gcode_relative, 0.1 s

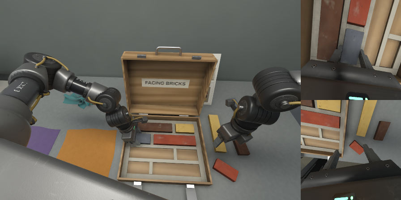R 416 -189 181, 0 0 -100, 60 -80 0, 74. L 385 166 31, 8 -32 -94, -97 -23 0, 50. Base. Head 17 52. Camera 123 21 707, 59 18 -78, 30 -96 0

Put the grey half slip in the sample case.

T2 G91 G1 X0.0 Y0.0 Z0.0 A0.0 B0.0 C0.0 S39.5
